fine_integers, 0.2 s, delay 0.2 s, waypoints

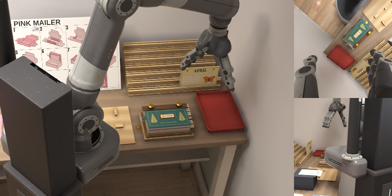R 529 -157 280, 0 0 -100, 0 100 0, 152, tips 0 -92 176, 30 90 178, 0 90 178, -30 90 178. Base. Camera -649 -794 1363, 58 44 -68, 65 -76 6
52898,-15689,28036,-7,-31379,-42,15230,0,-9238,17603,3034,9011,17824,0,9011,17824,-3034,9011,17824,0,0,0

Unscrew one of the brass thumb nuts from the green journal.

52806,-15486,28127,4,-31416,4,15230,0,-9233,17606,3034,9012,17824,0,9011,17824,-3034,9011,17824,-8189,-762,1935
